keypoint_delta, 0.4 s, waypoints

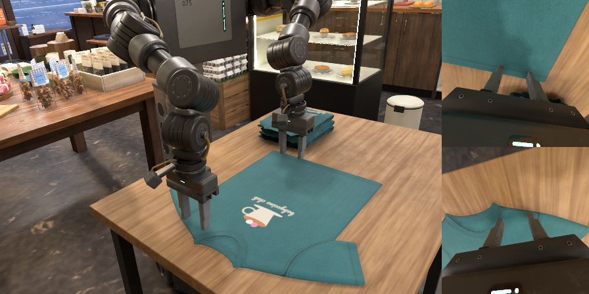R -85 482 640, -1 100 0, -75 0 66, 50. L 178 483 933, 0 100 0, -75 0 67, 49. Camera 509, -3 44 90, 100 6 0

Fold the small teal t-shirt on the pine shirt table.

R499510500500500499500501499 L500510500501499499500499499
